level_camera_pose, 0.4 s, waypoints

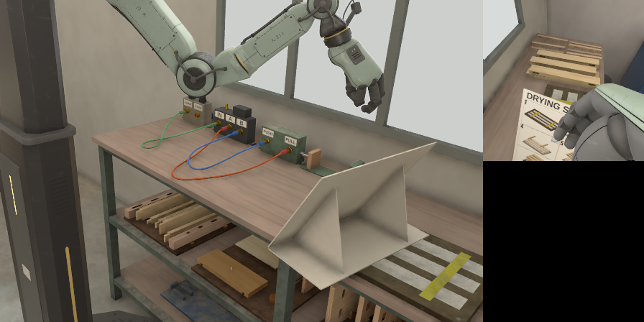R 316 314 1131, 17 87 46, 59 29 -75, 32, tips 19 31 149, 31 82 150, 8 81 150, -13 49 80. Base. Camera 694, 2 40 91, 100 -5 0
R579578533517587546559529425032t500500500i500500500m500500500r500500500 B500500500

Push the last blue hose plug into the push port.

R592581501517586549556532424032i500499500
